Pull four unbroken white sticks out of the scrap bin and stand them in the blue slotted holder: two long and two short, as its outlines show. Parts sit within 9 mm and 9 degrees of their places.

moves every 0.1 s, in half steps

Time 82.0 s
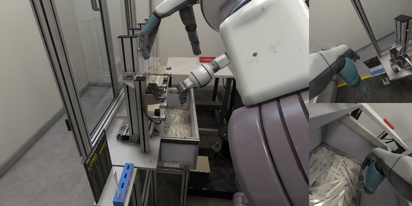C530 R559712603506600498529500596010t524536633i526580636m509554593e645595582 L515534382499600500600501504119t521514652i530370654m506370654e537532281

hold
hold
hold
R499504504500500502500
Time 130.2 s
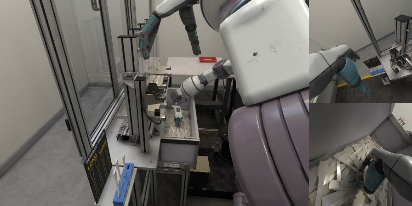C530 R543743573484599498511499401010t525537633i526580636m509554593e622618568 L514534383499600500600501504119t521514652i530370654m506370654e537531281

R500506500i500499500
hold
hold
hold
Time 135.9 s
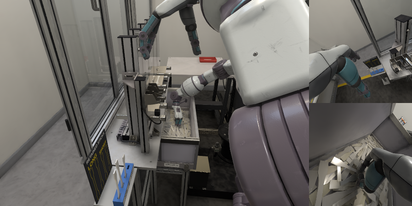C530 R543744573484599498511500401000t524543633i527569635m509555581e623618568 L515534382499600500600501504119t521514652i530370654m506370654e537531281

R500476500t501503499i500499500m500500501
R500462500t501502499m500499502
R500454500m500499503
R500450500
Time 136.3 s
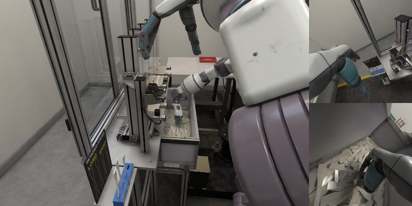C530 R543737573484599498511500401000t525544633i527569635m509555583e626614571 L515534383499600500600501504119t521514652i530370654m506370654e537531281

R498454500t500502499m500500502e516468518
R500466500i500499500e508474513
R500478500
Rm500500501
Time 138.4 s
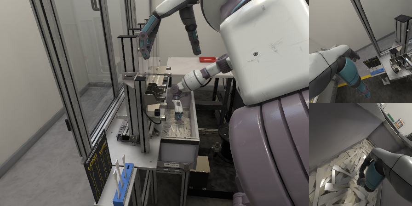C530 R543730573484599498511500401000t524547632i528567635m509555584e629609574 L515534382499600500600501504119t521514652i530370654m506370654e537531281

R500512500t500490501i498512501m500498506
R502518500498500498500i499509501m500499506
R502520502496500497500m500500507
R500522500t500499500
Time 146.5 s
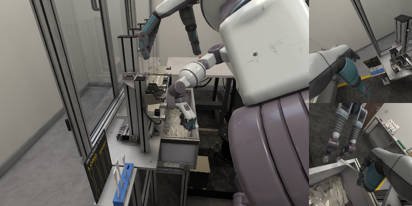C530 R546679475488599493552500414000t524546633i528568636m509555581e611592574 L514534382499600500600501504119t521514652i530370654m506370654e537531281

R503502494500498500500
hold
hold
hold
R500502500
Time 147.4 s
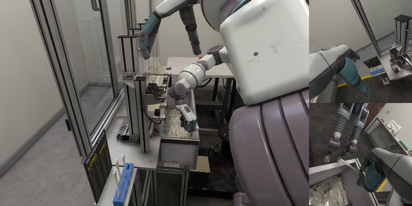C530 R547681474490599493553500415000t524546633i528568636m509555581e610594573 L515534383499600500600501504119t521514652i530370654m506370654e537531281

R500522498503500496500
R500520498
R502518500
R502514500
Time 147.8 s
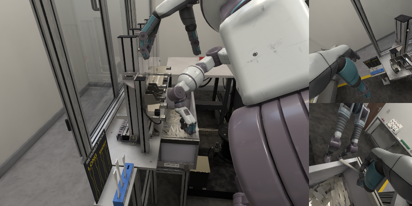C530 R547685474491599494553500415000t524546633i528568636m509555581e609596572 L514534382499600500600501504119t521514652i530370654m506370654e537531281

R502510500e496498497
R500508500
hold
hold
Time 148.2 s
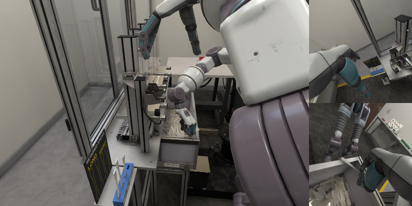C530 R547687474491599494553500415000t524546633i528568636m509555581e608596571 L515534382499600500600501504119t521514652i530370654m506370654e538531281

hold
R500504500
R498506502t500501500i500496498
Ri500499499
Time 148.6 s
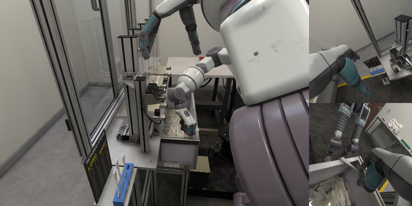C530 R547687474491599494553500415000t524545633i528568635m509555581e608596571 L515534382499600500600501504119t521514652i530370654m506370654e538531281

R498504502t500501500i500501501
Rt500500499i500501500
Rt500499499i500502500
Ri500502500
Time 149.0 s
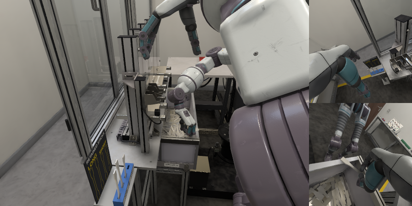C530 R546688475491599494553500415000t524544633i527569635m509555581e608596571 L515534383499600500600501504119t521514652i530370654m506370654e538531281

Rt500497500i500504501
R500500502t500493500i499508500m500500503
Rt500492501i499508500m500500507
Rt500495500m500500508
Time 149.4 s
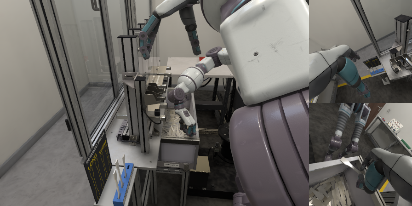C530 R546688475491599494553500415006t524539633i527577636m509554584e608596571 L515534382499600500600501504119t521514652i530370654m506370654e538531281

Rm500500507
Ri499501500m500500505
hold
hold
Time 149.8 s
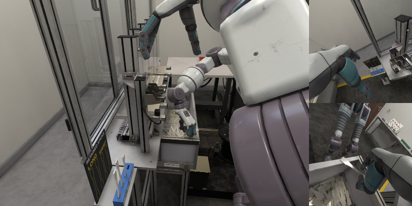C530 R546688475491599494553500415010t524537633i526579636m509554592e608596571 L515534382499600500600501504119t521514652i530370654m506370654e538531281

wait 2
R502500500500502500500
R506502503500506500500
R507506505500510498500
R509510505500512498500
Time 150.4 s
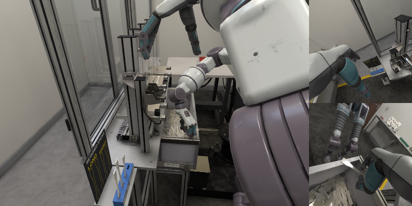C530 R547689475492600495549500413010t524537633i526579636m509554592e610597572 L515534382499600500600501504119t521514652i530370654m506370654e538531281

R507508505500510500500
R504506503500506500500
hold
Ri500501500
Ri500501500
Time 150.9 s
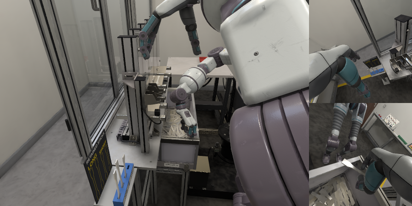C530 R548690476492600495546499411010t524537633i526579635m509554592e612597573 L515534382499600500600501504119t521514652i530370654m506370654e538531281

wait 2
Rt500504500i500496500
R500502500t500505500
Ri501495500
Ri501495500
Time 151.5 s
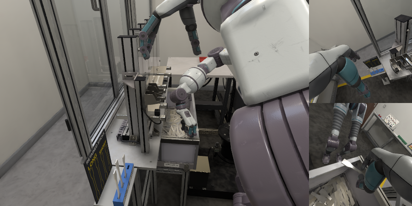C530 R548689476492600495546499411005t524540633i526577635m509554592e612597573 L515534382499600500600501504119t521514652i530370654m506370654e538531281

Rt500502500i501495500
Ri500495500
Rt500503500i500495500
Rt500503500i500495500
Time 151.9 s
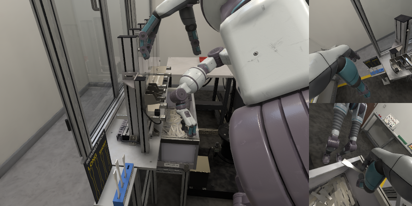C530 R548690476492600495546499411000t524543633i527570635m509554592e612597573 L515534383499600500600501504119t521514652i530370654m506370654e538531281

Rt500499500i500499500
Rt500501499i500499499m500500499
Rt501502499i501498498m500499496
hold
Rt500504499i500497499m500500496
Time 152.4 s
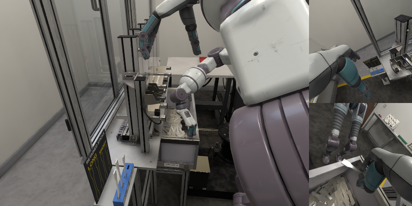C530 R548690476492600495545500411000t524543633i528569635m509554589e612597573 L515534383499600500600501504119t521514652i530370654m506370654e538531281

Ri500497499m500500496
Rt500503499m500500496
Rm500500496
Rm500500496
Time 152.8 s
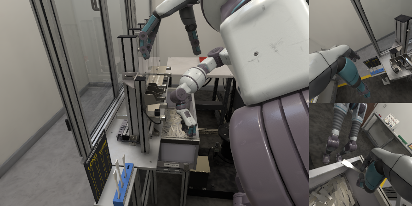C530 R548690476492600495545500411000t524544633i527569635m509554584e612597573 L515534382499600500600501504119t521514652i530370654m506370654e538531281

hold
R500498500m500501498
R500492500
R500482500
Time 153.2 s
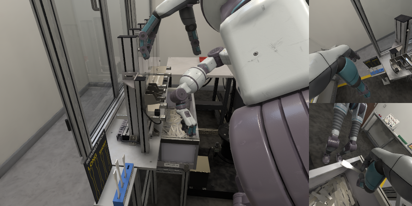C530 R548689476492600495545500411000t524544633i527569635m509555581e612597573 L515534383499600500600501504119t521514652i530370654m506370654e538531281

R500474500
R500476500
R500482500
R500492500
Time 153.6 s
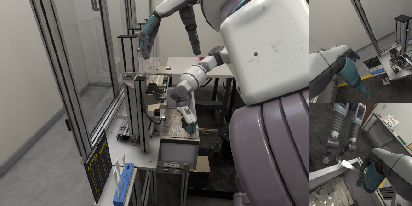C530 R548685476491600495545500411000t524544633i527569635m509555581e613595574 L515534382499600500600501504119t521514652i530370654m506370654e538531281

hold
hold
R498490498502502500500e492486501
R495476493506504503500
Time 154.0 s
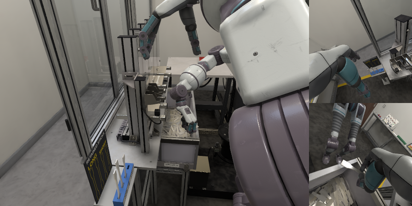C530 R548683476491600496545501411000t524544633i527569635m509555581e612594574 L515534383499600500600501504119t521514652i530370654m506370654e537531281

R488460482511506508500
R480450471516510512500
R472448458520514519500
R465454449523518525500
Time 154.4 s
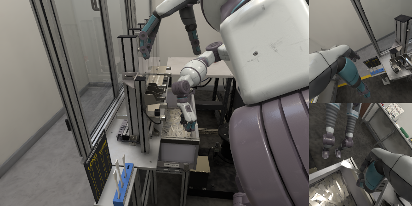C530 R543674470482598509537516408000t524544633i527569635m509555581e607588573 L515534383499600500600501504119t521514652i530370654m506370654e537531281

R462466440524518530500e433468472
R459472436524516532500
R457478431521514535500
R455480431519514539500
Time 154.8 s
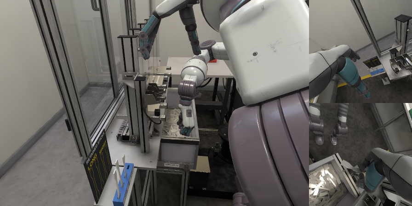C530 R533668458463589528520537409000t524544633i527569635m509555581e592584566 L514534382499600500600501504119t521514652i530370654m506370654e537531281

R455482431514514542500
R454480429510514544500
R454478427507514548500
R454478427503514549500e450554438
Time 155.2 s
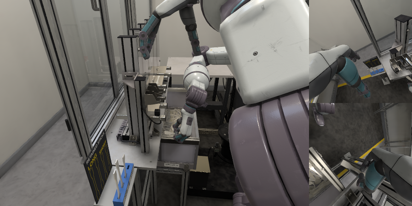C530 R524664446445574538501546411000t524544633i527569635m509555581e580590555 L515533383499600500600501504119t521514652i530370654m506370654e537531281

R454478427499512550500e458560440
R456476427495510552500e468568441
R456476427490508553500e478576442
R456476427486506553500e486576441
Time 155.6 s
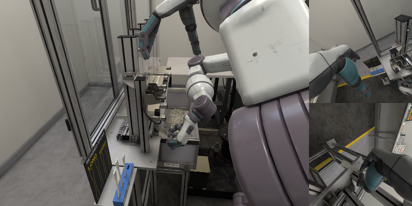C530 R513657429424551541476537410000t524544633i527569635m509555581e572603543 L515534382499600500600501504119t521514652i530370654m506370654e537532281

R456476427484504552500e491574446
R458474427483500552500e497570449
R454474427481494552500e502566456
R450476428481490552500e506560460
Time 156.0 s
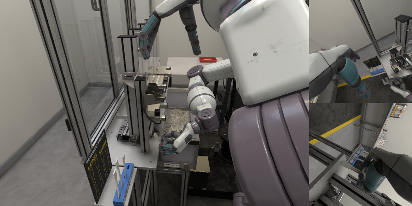C530 R503650414411527536467515407000t524544633i527569635m509555581e570616533 L515534382499600500600501504119t521514652i530370654m506370654e537532281

R441480431483486552500e507550465
R431484434483480550500e505540466
R415490445485478546500e500526472
R403500458490478539500e494518473
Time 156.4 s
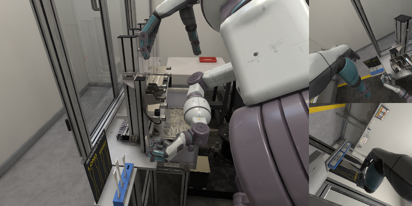C530 R487645401403500523477494403000t524544633i527569635m509555581e570625525 L515534382499600500600501504119t521514652i530370654m506370654e537531281

R399506473496482528500e489506476
R407512487499486518500e487502478
R427512500499492510500e488496486
R446514509
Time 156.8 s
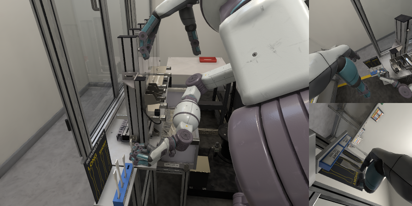C530 R471646398402489516485490402000t524544633i527569635m509555581e567625520 L514534382499600500600501504119t521514652i530370654m506370654e537531281

R462510509
R473508506
R483504504
R489504505t501504499
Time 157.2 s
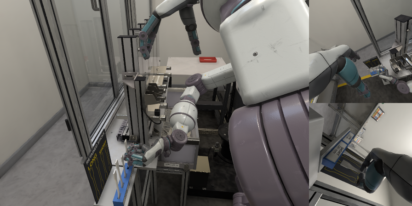C530 R466647399402489516485490402000t524544633i527569635m509555581e567625519 L515534382499600500600501504119t521514652i530370654m506370654e537532281

hold
hold
hold
R500502500502502500500
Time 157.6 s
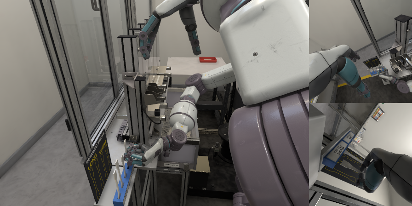C530 R465647399402489516485490402000t524544633i527569635m509555581e567625519 L515534383499600500600501504119t521514652i530370654m506370654e537532281

hold
R498504498502506500500
R498508500500508500500
R498510500500508500500
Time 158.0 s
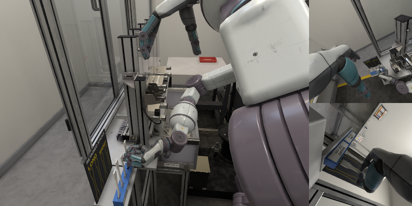C530 R465648399403489520481491402000t524544633i527569635m509555581e567626517 L515534382499600500600501504119t521514652i530370654m506370654e537532281

R500510502502506502500
R500510500
R500512498500502500500e499502494
R500512498
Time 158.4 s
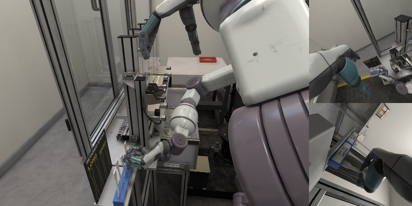C530 R465650400403488522479492403000t524544633i527569635m509555581e567628516 L515533383499600500600501504119t521514652i530370654m506370654e537532281

R500514500
R500520500
R500520500
R500520500
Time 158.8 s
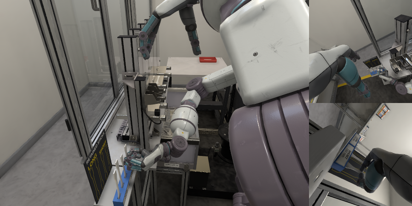C530 R465654400403488522479492403000t524544633i527569635m509555581e568630515 L515534383499600500600501504119t521514652i530370654m506370654e537531281

R500518500
R500514500
R500508500
hold
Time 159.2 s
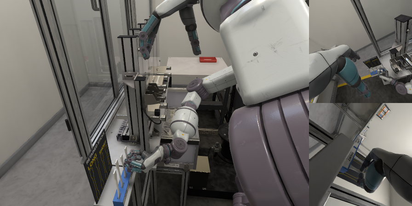C530 R465657400403488522479492403000t524544633i527569635m509555581e568631514 L515534382499600500600501504119t521514652i530370654m506370654e537531281

hold
hold
Rt500502499i500499500
Rt500501500i500499500
Rt500499500i500501500
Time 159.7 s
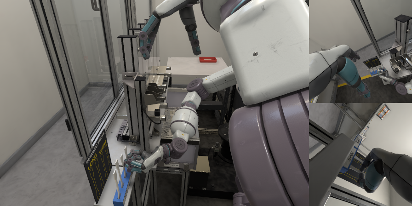C530 R465657400403488522479492403000t524544633i527569636m509555581e568631514 L515534382499600500600501504119t521514652i530370654m506370654e537531281

hold
Rt500499500i500501500
Rt500498500i500501500
Rt500494500i499506499m500500501
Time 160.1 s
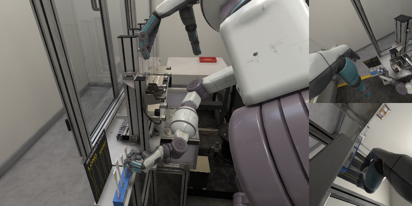C530 R465657400403488522479492403001t524542633i527571636m509555581e568631514 L515534382499600500600501504119t521514652i530370654m506370654e537531281

Rt501492500i499510499m500499506
Rt500495500i499508500m500500507
Rt500499500m500500508
Rm500500506
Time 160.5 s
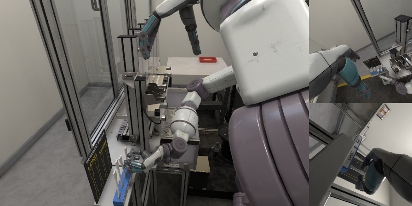C530 R465657400403488522479492403010t524536633i526579635m509554589e569631514 L515534383499600500600501504119t521514652i530370654m506370654e537531281

hold
Rm499500502
Ri499502501
Rm500500501
hold
Ri499503500
R500500498
R507500497e496496499
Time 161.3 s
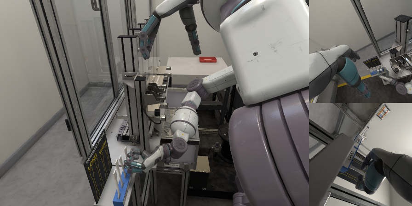C530 R465657400403488522479492403009t524537633i526580635m509554593e569631514 L515534383499600500600501504119t521514652i530370654m506370654e537531281

R515500496t500498500i499504501
R529498492t500495500i499507500
R546498488t500491501i499507500
R565492483t500490500i499508499e514514504
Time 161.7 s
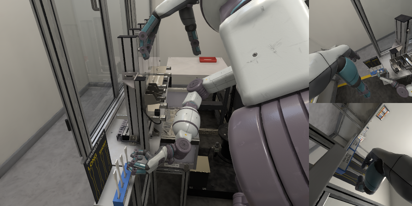C530 R471656398403488522479492403018t524532633i525587635m509554593e570632515 L514534382499600500600501504119t521514652i530370654m506370654e537532281

R580486479t499489504i498509504e515514506
R592478475t498489510i498506508e516516504
R597476473t498492510i498507510e518522501
R592474475t497496507e517522496
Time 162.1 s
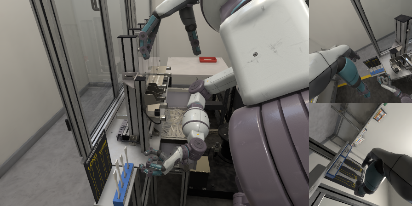C530 R488653393403489522479492403036t522519642i523596643m509554593e573635516 L515534382499600500600501504119t521514652i530370654m506370654e537532281

R580478477t498500502i499503503e515520494
R557484484t499500501e509514493
R534490489
R515496496t502499500
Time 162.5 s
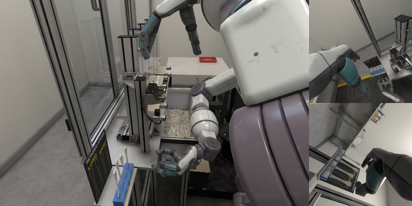C530 R501649390403489522479492403038t520518645i522599646m509554593e575638515 L515534382499600500600501504119t521514652i530370654m506370654e537532281

R506500499
Rt501499500
hold
hold
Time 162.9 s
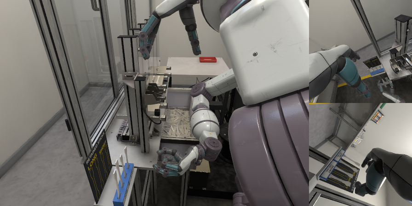C530 R502649390403488522479492403039t522517645i522600646m509554593e575639515 L515534383499600500600501504119t521514652i530370654m506370654e537532281

hold
hold
hold
hold
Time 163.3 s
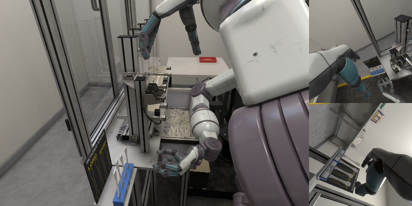C530 R502649390403488522479492403039t522517645i522600646m509554593e575639515 L515534382499600500600501504119t521514652i530370654m506370654e537532281

hold
hold
hold
hold
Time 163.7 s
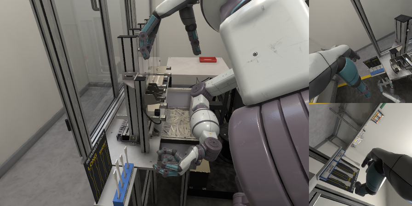C530 R502649390403488522479492403039t522517645i522600646m509554593e575639515 L515534382499600500600501504119t521514652i530370654m506370654e537532281

done
